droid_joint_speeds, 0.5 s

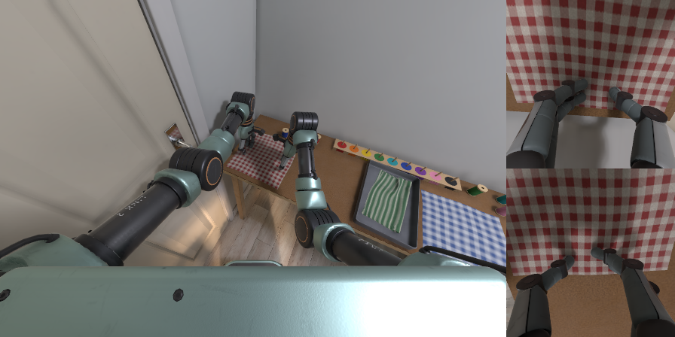R joints 27 -12 86 -6 -109 30, 561 -138 18, 8 10 -99, 89 -45 2, 37, tips 0 -33 146, 12 9 147, -12 34 146. L joints 59 -20 29 -8 -88 -10, 648 24 18, 1 -4 -100, -89 45 -3, 32, tips 0 36 145, 12 -12 147, -12 -14 147. Torso joints 647. Base. Head 0 56. Camera 123 0 616, 56 0 -83, 0 -100 0

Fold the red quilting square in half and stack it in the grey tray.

[0.00, 0.00, 0.00, 0.00, 0.00, 0.00, 0.75, 0.000, 0.003, -0.002, 0.000, -0.007, -0.003, 0.000, -0.006, 0.000, 0.00, 0.00, 0.00, 0.00, 0.00, 0.00, 0.80, 0.000, 0.004, 0.000, 0.000, 0.014, 0.000, 0.000, -0.001, -0.001, 0.000, 0.000, 0.000, 0.000, 0.00, 0.00]
